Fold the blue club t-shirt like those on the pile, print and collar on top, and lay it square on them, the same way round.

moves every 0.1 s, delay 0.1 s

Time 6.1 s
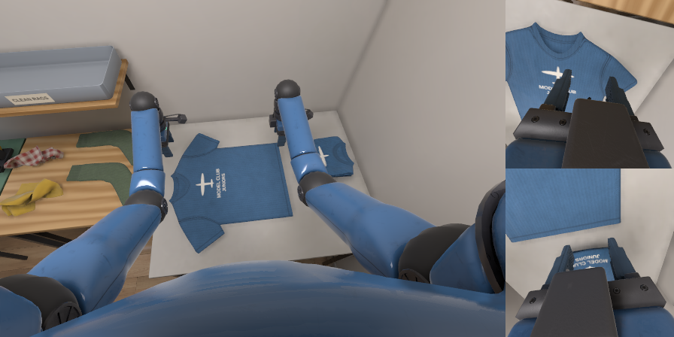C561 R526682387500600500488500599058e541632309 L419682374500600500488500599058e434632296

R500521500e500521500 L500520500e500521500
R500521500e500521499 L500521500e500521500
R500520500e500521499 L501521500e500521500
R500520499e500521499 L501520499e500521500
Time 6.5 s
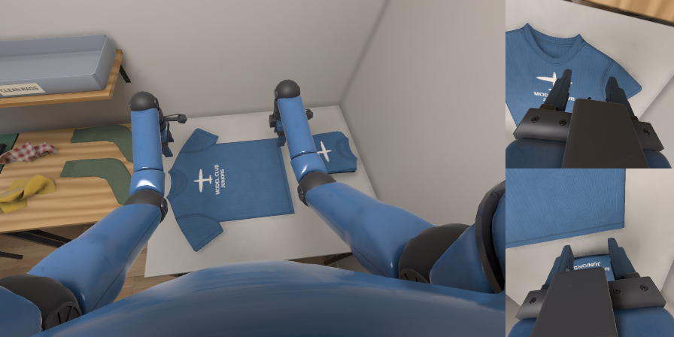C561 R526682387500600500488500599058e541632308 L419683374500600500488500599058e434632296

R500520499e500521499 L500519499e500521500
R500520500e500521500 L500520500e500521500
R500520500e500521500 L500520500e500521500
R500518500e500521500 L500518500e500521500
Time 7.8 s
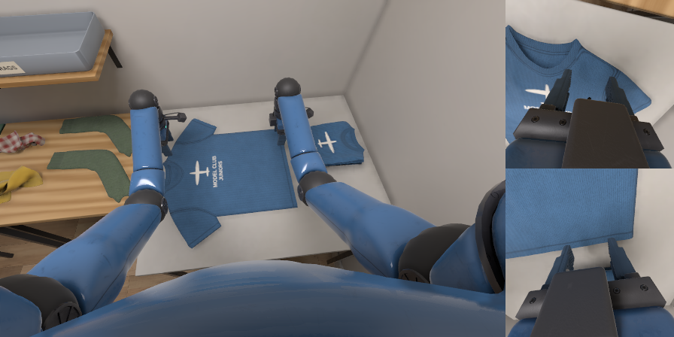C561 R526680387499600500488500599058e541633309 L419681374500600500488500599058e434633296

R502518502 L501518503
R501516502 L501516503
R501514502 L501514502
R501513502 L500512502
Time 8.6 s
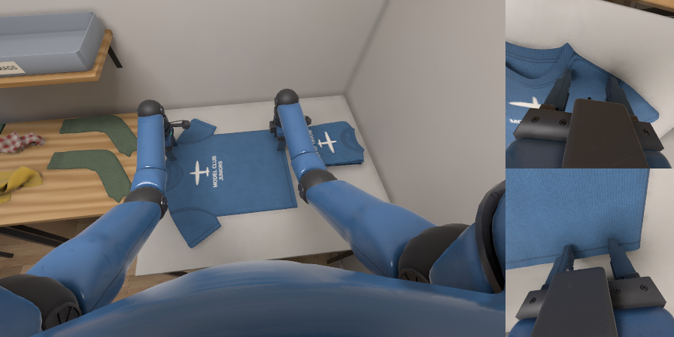C561 R527693389500600500488500599058e542632310 L420693376500600500488500599058e434632297

L500503500
hold
L500500500
hold
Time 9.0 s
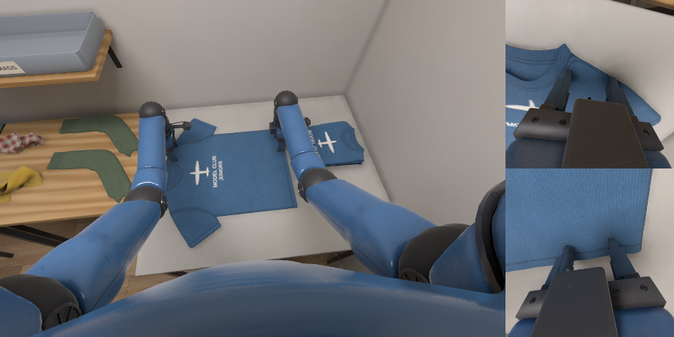C561 R527695389500600500488500599058e542631310 L420695377500600500488500599058e434632298

R500501500
R500502500 L500502500
R500503499 L500503500
L500502499
hold
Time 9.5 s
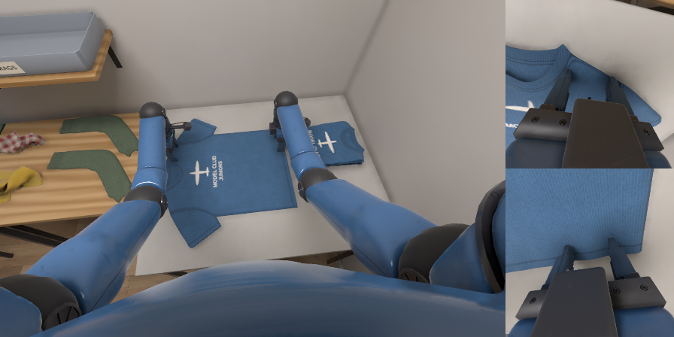C561 R527695389500600500488500599058e542631310 L420696377500600500488500599058e434631298

hold
R500502500 L500501500
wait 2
R500503500 L500502500
R500503500500500500494 L500502500500500500494
L500502500
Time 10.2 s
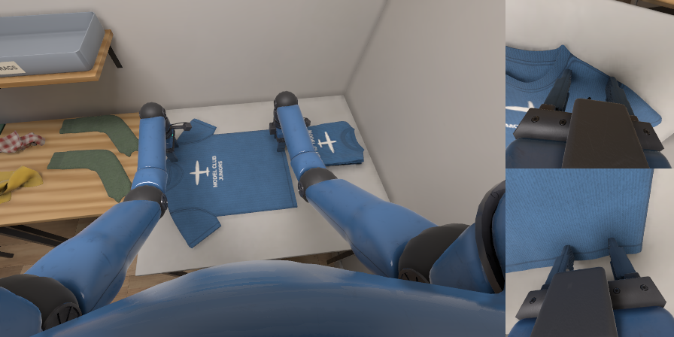C561 R527695389500600500488500599058e541631311 L420696377500600500488500599058e434631298

hold
hold
R500503499500500500493 L500502501500500500494
hold
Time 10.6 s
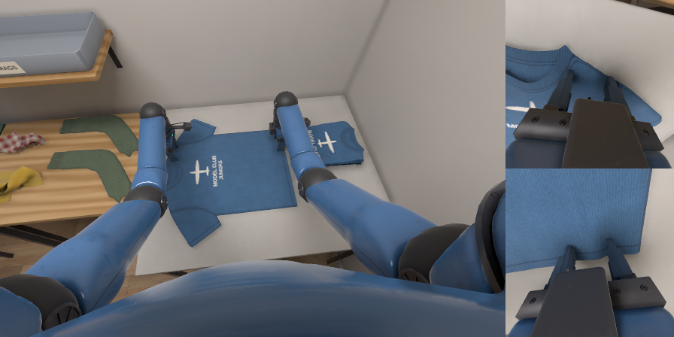C561 R527695389500600500488500599046e541631311 L420696377500600500488500599046e434631299

hold
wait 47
R500503500499500500495 L500502500500500500494
hold
R500503500500500500494 L500502501500500500494
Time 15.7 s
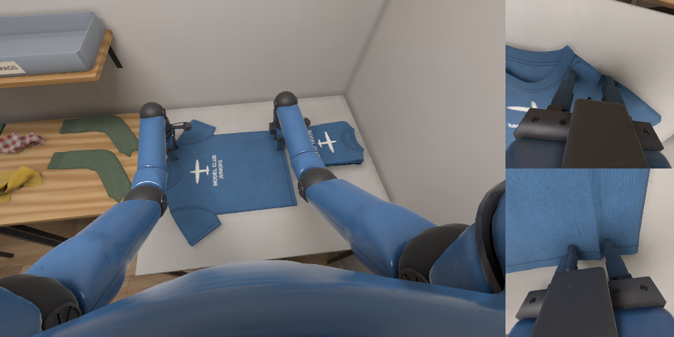C561 R527695389501600500488500599045e541631311 L420696377500600500488500599046e434631299

hold
L500502500
hold
hold
R500503499500500501494 L500502500500500500493
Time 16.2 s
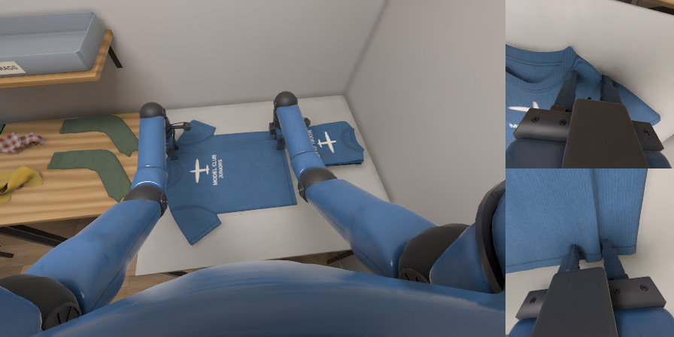C561 R527695389501600500488500599039e541631311 L420696377500600500488500599040e434631299

hold
hold
hold
R500503500499500500494 L500502500500500500494
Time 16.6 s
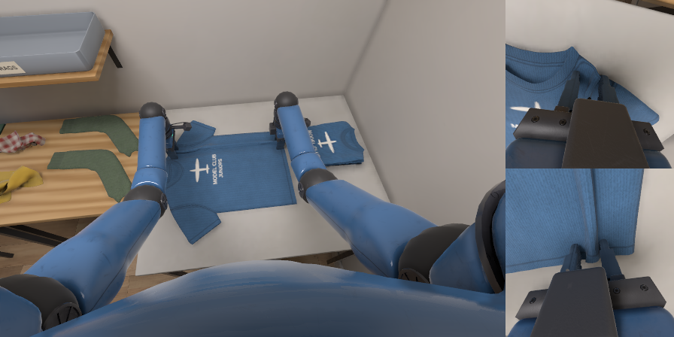C561 R527695389500600501488499599033e542631310 L420696377500600500488500599033e434631299

hold
hold
R500503500500500500494 L500502501500500500494
hold
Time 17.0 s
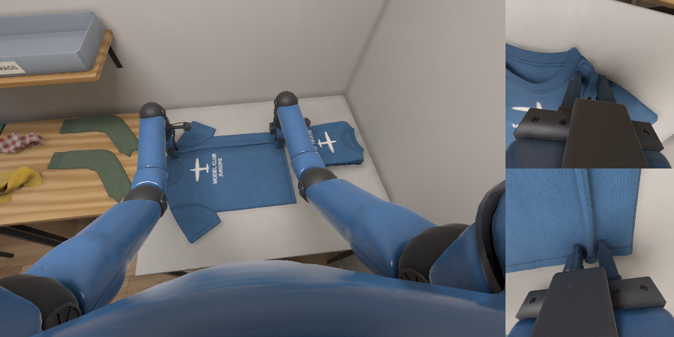C561 R527695389500600500488500599022e542631311 L420696377500600500488500599022e434631299

hold
R500503499500500500494 L500502500500500500494
hold
hold
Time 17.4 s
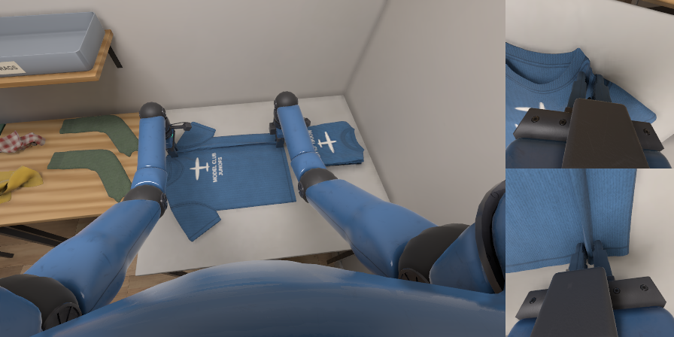C561 R527695389500600501488499599016e542631311 L420696377500600500488500599016e434631299

R500503500499500500492 L500502500500500500492
R500503500499500500492 L500502500500500500492
R500504499500500500495
hold
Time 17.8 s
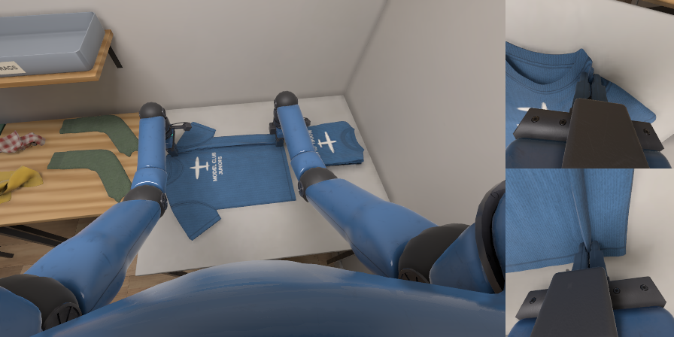C561 R527695389500600500488500599007e541631311 L420696377500600500488500599007e434631299

hold
hold
hold
hold
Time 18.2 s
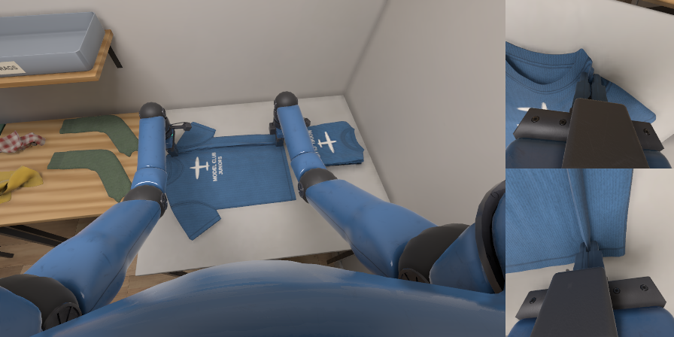C561 R527695389500600501488499599004e541631311 L420696377500600500488500599007e434631299

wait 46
R500499499 L499498501
R501494499500500500500 L499492500501500500500
R501488500501500500500 L500487500502500501500
R500483500502500500500 L500484500502500501500
R500480500503500500500 L500480500503500500500
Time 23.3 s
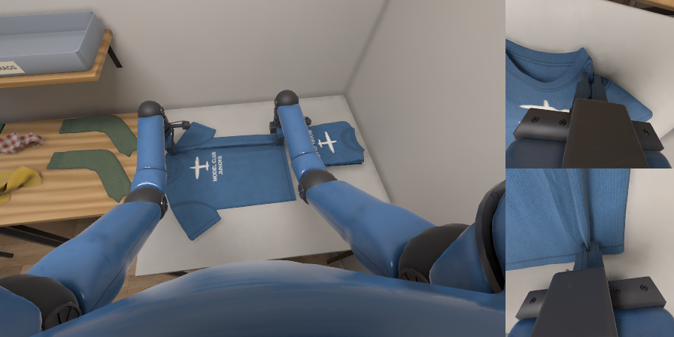C561 R528693388500600501488499599004e542632309 L420693376500600501488499599007e435632297

R501478500503500500500 L499477500503500500500
R501475500503500500500 L499475499503500500500
R501472500503500501500 L499472500503500501500
R500467502506500501500 L500467502505500501500
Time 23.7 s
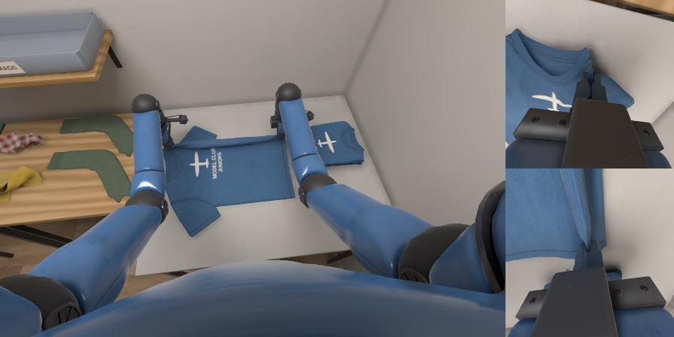C561 R528683389500600506488494599004e542634308 L420683376500600506488494599007e435634295

R500463504509500501500 L500463504508500501500
R500463505509500501500 L499463504509500501500
R500465504509500501500 L499465503509500501500
R500468504508500501500 L499468503508500501500
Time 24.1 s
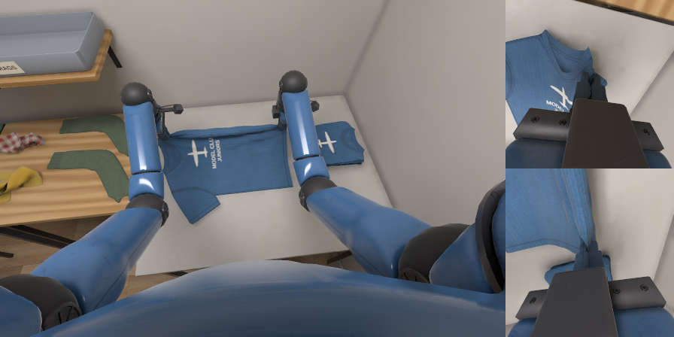C561 R528668390498599517488483598004e542635306 L419667378498599517488483598007e435635294

R499470504507500501500 L499470504507500501500
R500472505507500500500 L499472504507500501500
R500474504507500500500 L499474503507500501500
R500476503507500501500 L499476502506500501500
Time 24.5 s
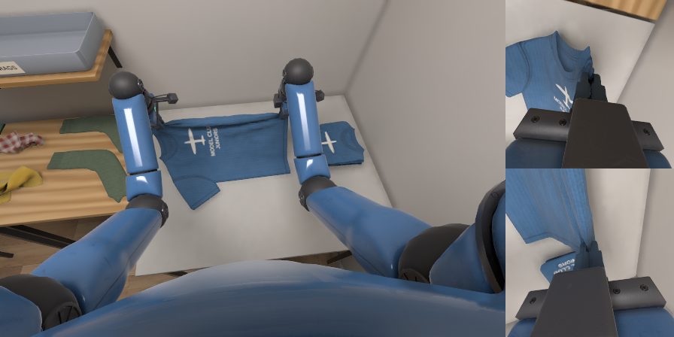C561 R527654392497596528488472595004e542635306 L419654379497596528489471595007e435635293

R500478502506500501500 L499478502505500500500
R500481502505500501500 L500480502505500500500
R500483503504500500500 L500483502504500501500
R500485502504500500500 L500485502503500501500
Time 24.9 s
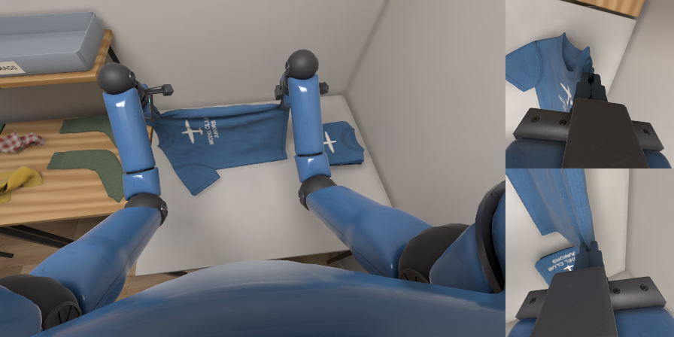C561 R527644393496593536489463592004e542634307 L419644381496593536489463592007e434634294

R500487502504500500500 L499487502503500500500
R500492501 L499492501
R500497500
hold
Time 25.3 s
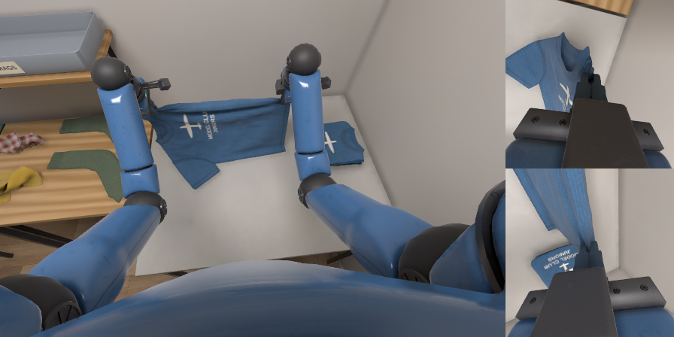C561 R527639394496591540489459591004e542633308 L419639381496591540489460591007e434633295

hold
hold
hold
hold
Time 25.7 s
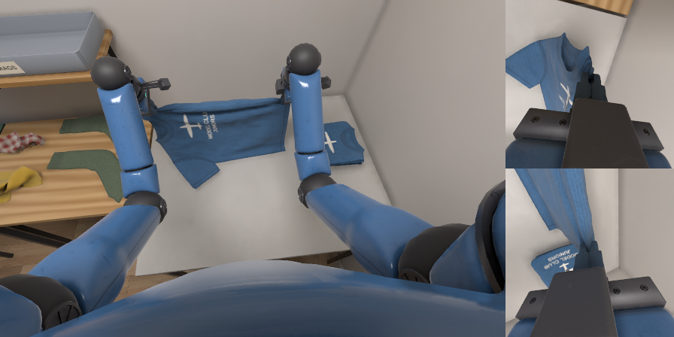C561 R527639394496591540489459591004e542633307 L419639381496592540489460591007e434633295

hold
hold
hold
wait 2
R500495504501500500500 L500495504501500501500
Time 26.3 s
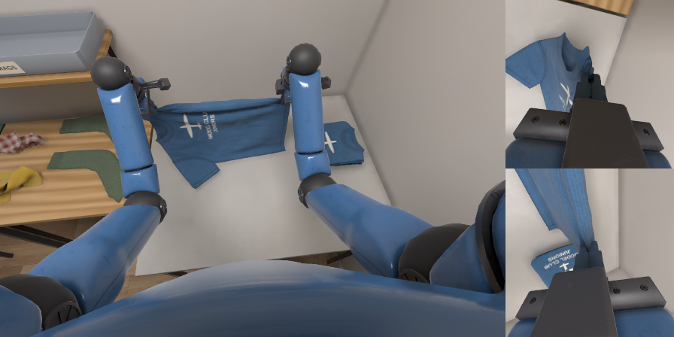C561 R527639394496591540489459591004e542633308 L419639381496592540489460591007e434633295

R499490509502500501500 L499490508502500501500
R499487512502500501500 L499487511502500500500
R500485513503500500500 L498486513503499500500
R500483515503500500500 L498483515503499500500
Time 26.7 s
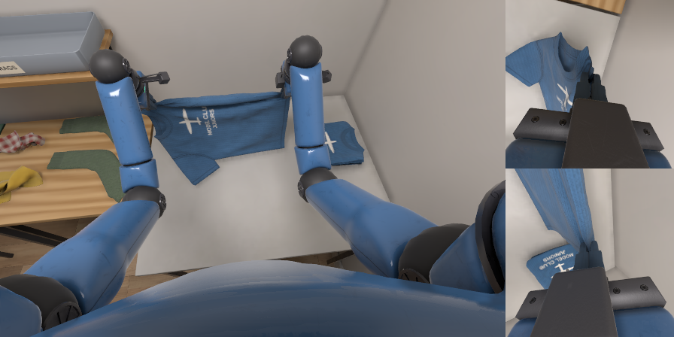C561 R527635398495590542489457590004e541631310 L418635385495590542489457590007e434631298

R499481517504500500500 L498481516503500500500
R498479519504500500500 L497479519503500501500
R498478521504500500500 L497477521504500501500
R499475523504500501500 L497475523505500501500
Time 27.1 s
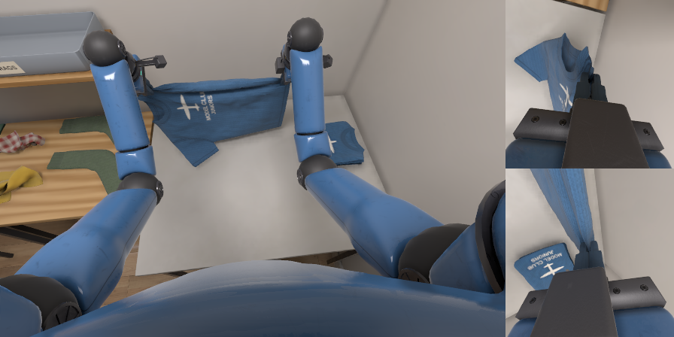C561 R526626406495588547489453588004e541626316 L417626393494588546489453588007e433626304

R499473525505500501500 L497473524505500501500
R498471527506500501500 L497471526505500500500
R498471527505500500500 L496470527505500500500
R498476525504501500500 L496477525504500501500
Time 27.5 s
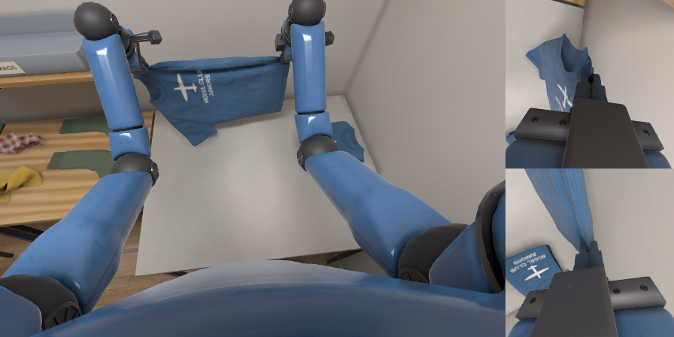C561 R525615418493585552490447584004e540616324 L416614405494585553489447584007e431617312

R498484522503501500500 L497484522
R498489519503500500500 L497488519502500500500
R499490518 L498489518502500500500
R499490516502500500500 L498491516502500501500
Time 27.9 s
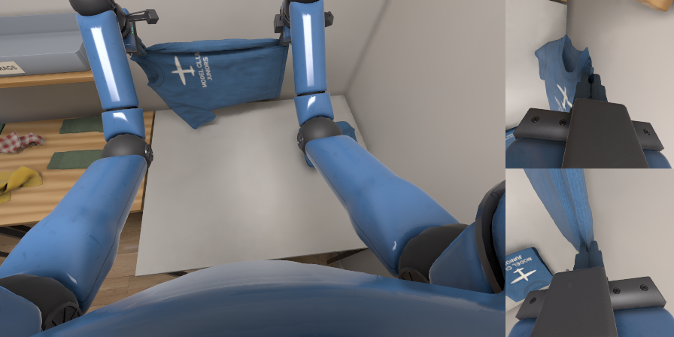C561 R524608427494583556490444582004e539607330 L414608414494583556490444582007e430607318

R498490515502500500500 L498491515
R498492513502500500500 L498492513501500500500
R499493512 L498492512502500500500
R499493511502500500500 L498493511
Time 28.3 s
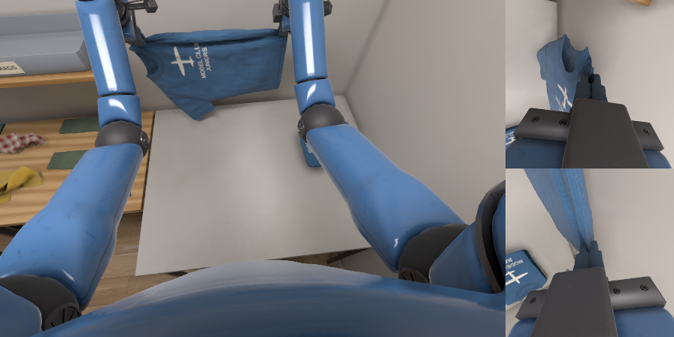C561 R524604434493582557490443581004e538600334 L414604421493582557490443581007e430600322

R499494509 L498494509
R500495508 L499494507501500500500
R500495506 L499495506
R500496503
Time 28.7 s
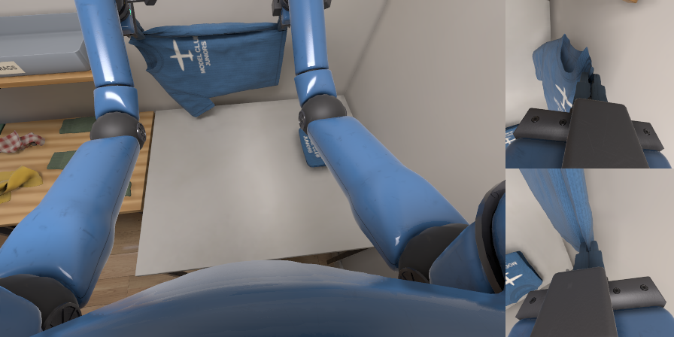C561 R523602438493581558490442581004e538596336 L413602425493581558490442581007e430596323

hold
hold
hold
hold
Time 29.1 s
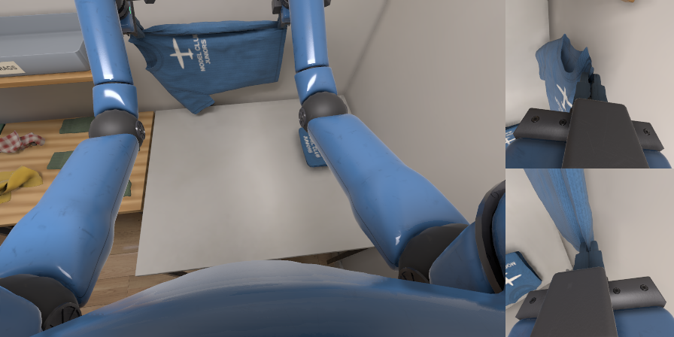C561 R523601439493581558490442580004e538594337 L413601426493581558490441580007e430595324

hold
hold
hold
hold
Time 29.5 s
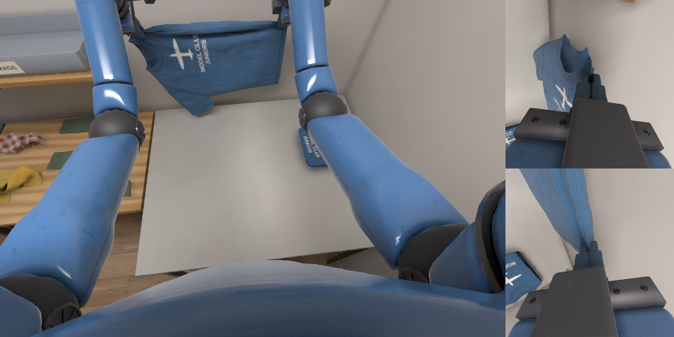C561 R523601439493581558490442581004e538594336 L413601426493581558490441580007e430595324

hold
hold
hold
hold
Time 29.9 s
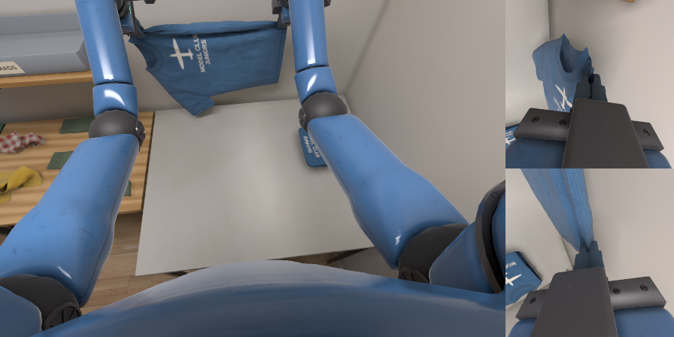C561 R523601439493581558490442581004e538594336 L413601426493581558490441580007e430595324

hold
hold
hold
R500504504 L499504504
R499508508 L499508508
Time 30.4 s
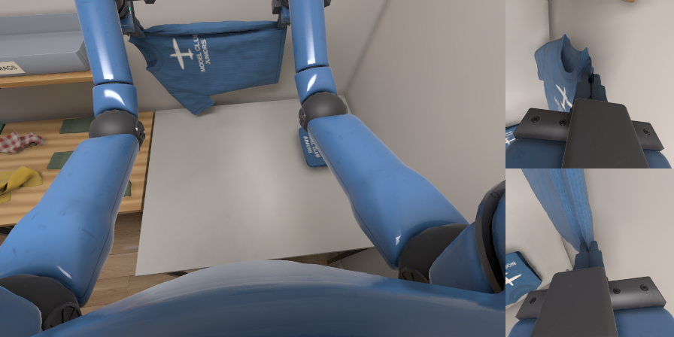C561 R523601439493581558490442581004e538594336 L413601426493581558490441580007e430595324

R498509510 L499510509
R499510508 L499510508
R500511502 L499510502
R501511494 L500511494
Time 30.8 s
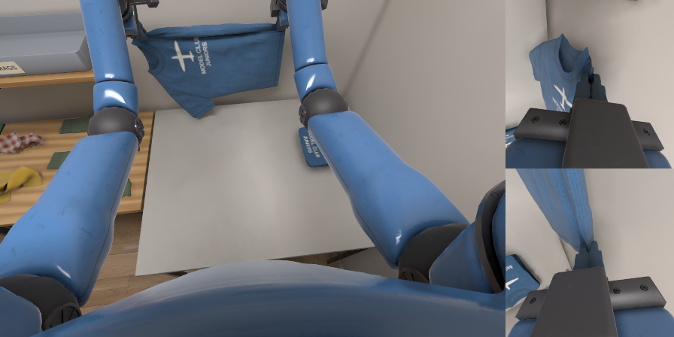C561 R522606442493581558490442581004e538592337 L413606429493581558490442581007e430593324

R502509487 L501510486
R502508482 L502508482
R502507480 L502507481
R502508481 L502508481
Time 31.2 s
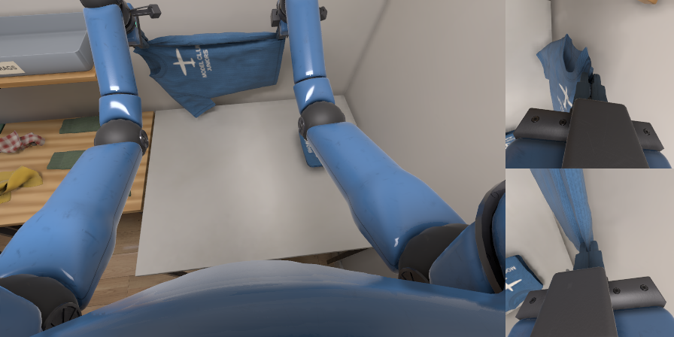C561 R523610438493581558490441580004e538600334 L413610425493581558490441580007e430601321

R503508482 L502508481
R503509481 L502510480
R503516477 L503516477
R503524473 L503523473
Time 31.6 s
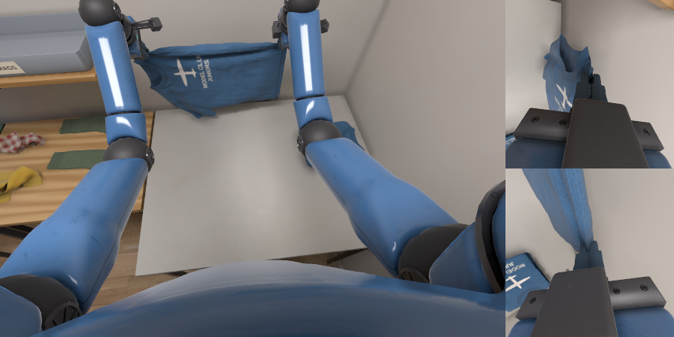C561 R524614429493581558490441580004e539610329 L414614416493581558490441580007e431610316

R503525473 L502525473
R503523476 L502523476
R503521479 L502521478
R503519481 L502519480
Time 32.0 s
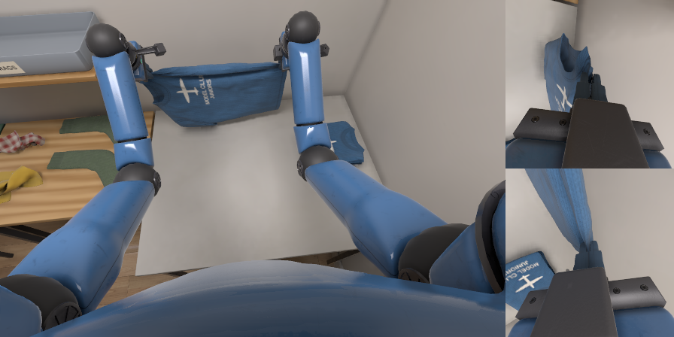C561 R525625418493581558490441580004e540623319 L415625405493581558490441580007e432623307

R502516483 L502517483
R502514485 L501514485
R502512487 L501512487
R502509490 L501509490
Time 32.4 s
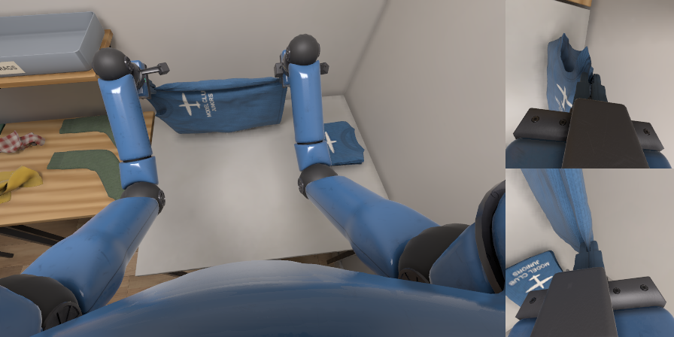C561 R526633411493581558490441580004e542630311 L416632397493581558490441580007e433630299

R501505494 L500505494
hold
L500500500
hold
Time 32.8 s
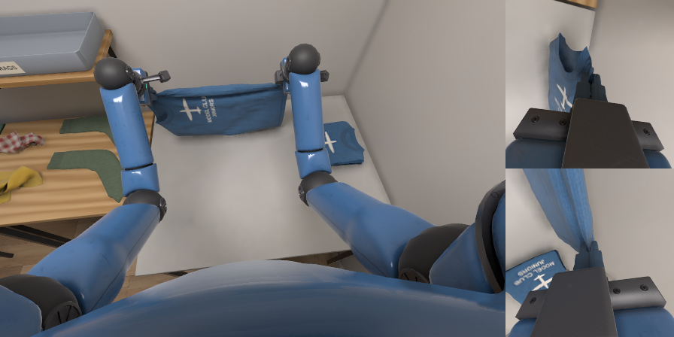C561 R526635408493581558490441580004e542633309 L417635395493581558490441580007e434633296

hold
hold
hold
hold
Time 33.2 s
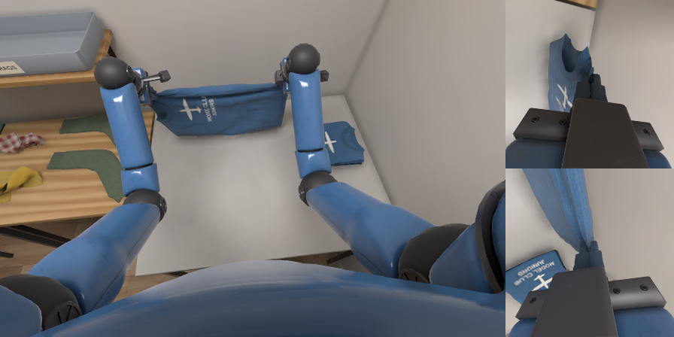C561 R526635408493581558490442581004e542633309 L417635395493581558490441580007e434633296

hold
hold
hold
hold
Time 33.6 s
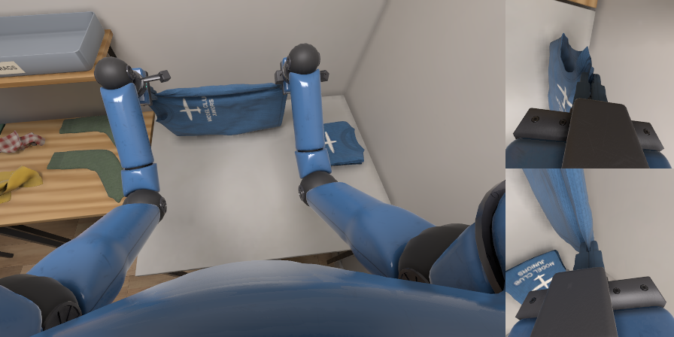C561 R526635408493581558490442581004e542633309 L417635395493581558490441580007e434633296

hold
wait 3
R501503496501500500500 L500503496
R501507492 L501507491501500501500
R502510489502500500500 L501510489502500501500
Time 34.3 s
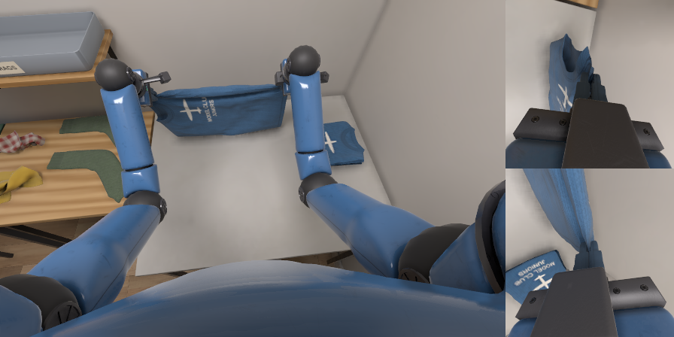C561 R527636407493581558490441580004e542633308 L417636394493581558490441580007e434633295

R502510488 L501510488
R502512487502500501500 L501511487501500500500
R502512487 L501513486501500500500
R502513485502501500500 L501514485502499500500
